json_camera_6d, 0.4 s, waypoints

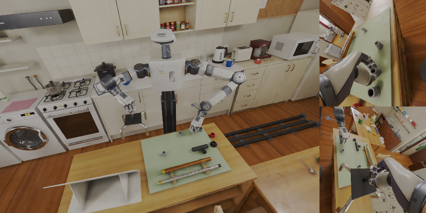R -185 28 928, 10 81 57, 89 19 -42, 10, tips 13 37 126, 22 62 127, 3 61 127, -10 40 66, -21 39 59. L 284 194 1192, 8 80 59, 72 -45 52, 16, tips 16 -32 124, 24 -63 125, 6 -63 124, -10 -41 57, -22 -41 52. Base. Camera 927, -8 -80 -59
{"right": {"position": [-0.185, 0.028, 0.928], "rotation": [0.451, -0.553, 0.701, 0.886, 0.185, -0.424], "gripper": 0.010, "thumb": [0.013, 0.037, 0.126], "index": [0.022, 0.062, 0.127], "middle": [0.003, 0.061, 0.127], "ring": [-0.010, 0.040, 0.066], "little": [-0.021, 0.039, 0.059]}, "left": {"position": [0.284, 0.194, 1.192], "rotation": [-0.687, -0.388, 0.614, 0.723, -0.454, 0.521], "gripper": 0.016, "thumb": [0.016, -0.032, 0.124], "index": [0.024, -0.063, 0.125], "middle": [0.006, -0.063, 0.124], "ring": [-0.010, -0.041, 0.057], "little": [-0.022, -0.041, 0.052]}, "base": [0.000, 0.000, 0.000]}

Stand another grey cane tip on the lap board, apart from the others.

{"right": {"position": [-0.184, 0.026, 0.927], "rotation": [0.437, -0.556, 0.707, 0.893, 0.178, -0.413], "gripper": 0.000, "thumb": [0.013, 0.056, 0.119], "index": [0.021, 0.052, 0.123], "middle": [0.004, 0.051, 0.122], "ring": [-0.010, 0.041, 0.066], "little": [-0.021, 0.039, 0.060]}, "left": {"position": [0.283, 0.181, 1.183], "rotation": [-0.687, -0.388, 0.614, 0.722, -0.456, 0.520], "gripper": 0.001, "thumb": [0.016, -0.043, 0.121], "index": [0.023, -0.059, 0.123], "middle": [0.006, -0.058, 0.122], "ring": [-0.010, -0.042, 0.056], "little": [-0.022, -0.042, 0.051]}, "base": [0.000, 0.001, 0.001]}
